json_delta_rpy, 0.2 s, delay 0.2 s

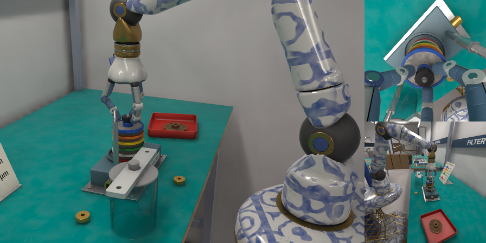R 476 -192 160, -1 0 -100, -100 2 1, 33, tips 0 -25 146, 23 7 146, -18 15 145. Base. Camera 393 640 475, -6 -93 -36, -100 4 5

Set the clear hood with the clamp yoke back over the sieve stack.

{"arm": {"position": {"x": 0.0, "y": 1.0, "z": 21.7}, "rotation": {"roll": 0.0, "pitch": 0.0, "yaw": 1.0}, "grip": 0.27, "index": {"index_x": -0.3, "index_y": 2.4, "index_z": 1.0}, "middle": {"middle_x": -0.7, "middle_y": -0.6, "middle_z": 1.0}}}
